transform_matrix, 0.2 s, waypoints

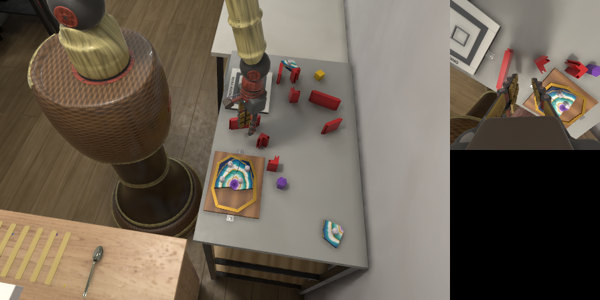R 475 -73 940, 0 -1 -100, 50 -86 1, 33. Base. Camera 398 -677 1792, 0 51 -86, 100 1 0
matrix: 0.864 0.504 -0.001 0.475 0.504 -0.864 -0.009 -0.073 -0.006 0.007 -1.000 0.940; gripper: 0.033
base: 0.000 0.000 0.000

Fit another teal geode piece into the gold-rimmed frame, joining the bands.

matrix: 0.925 0.379 -0.003 0.498 0.379 -0.925 -0.001 -0.025 -0.003 0.000 -1.000 0.941
